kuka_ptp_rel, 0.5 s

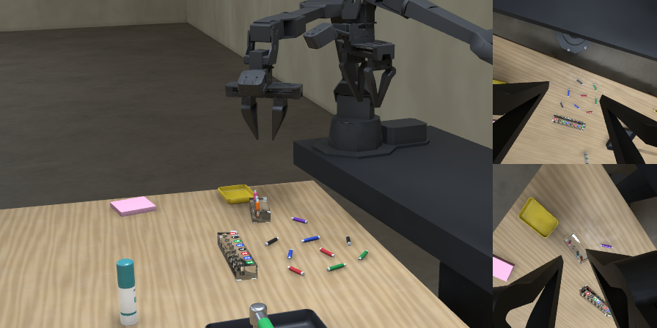R joints 42 25 69 0 85 -14, 421 -150 160, 1 0 -100, -82 57 -1, 30. L joints 62 34 36 0 112 62, 291 36 255, -2 3 -100, 0 100 3, 66. Camera 955 1320 544, -31 -91 -27, -95 33 -3

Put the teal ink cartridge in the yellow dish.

R: PTP_REL {A1 0.75, A2 12.70, A3 -9.80, A4 -0.09, A5 -2.73, A6 -16.48}
